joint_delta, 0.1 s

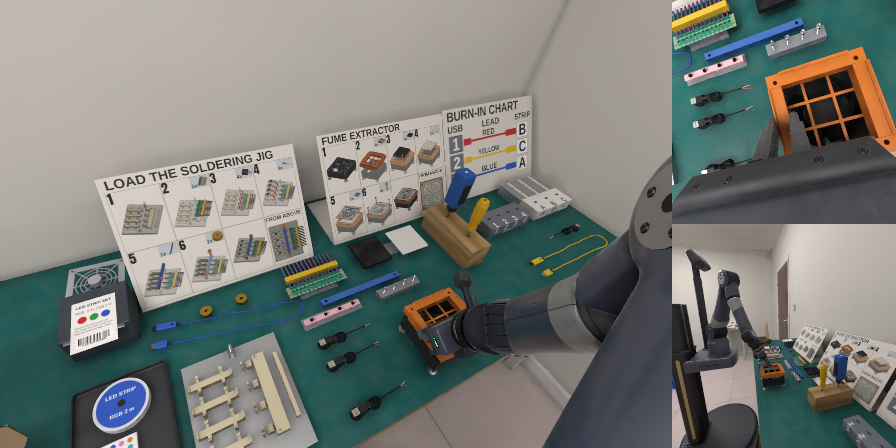R joints 48 37 116 75 22 -117, 387 -240 88, 49 -1 -87, -1 -100 1, 17. Torso joints 530. Base. Camera 189 133 701, 62 -39 -69, -46 -88 8

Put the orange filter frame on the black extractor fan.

R500521498545496449483 B500500500
